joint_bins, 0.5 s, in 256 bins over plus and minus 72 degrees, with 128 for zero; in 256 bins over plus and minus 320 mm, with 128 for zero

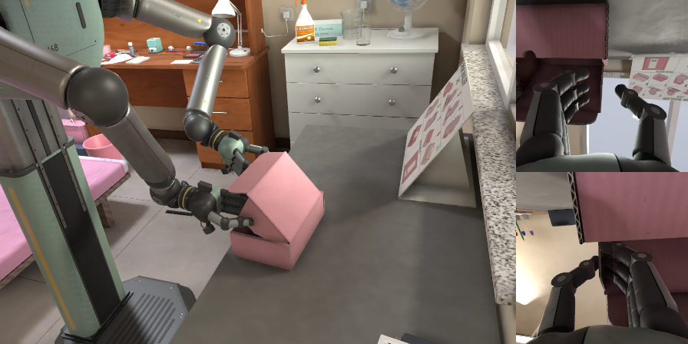R joints 76 5 -148 92 -8 -100 67, 589 -100 876, 98 -14 -13, 14 99 -1, 0, tips 0 -9 144, 23 5 145, 0 6 146, -23 7 146. L joints 63 33 -137 105 69 -54 -33, 559 121 878, 91 -17 -38, 21 98 5, 39, tips 0 29 145, 23 -28 147, 0 -28 147, -23 -27 147. Torso joints 811. Base. Camera 920 -810 1439, -34 80 -49, 94 33 -10

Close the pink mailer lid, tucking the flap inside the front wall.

128 128 128 128 128 128 128 0 128 128 128 128 127 128 128 128 128 128 128 128 146 153 150 152 28 126 183 81 128 128 128 128 128 128 128 128 128 128 128 128 128 128 128 128
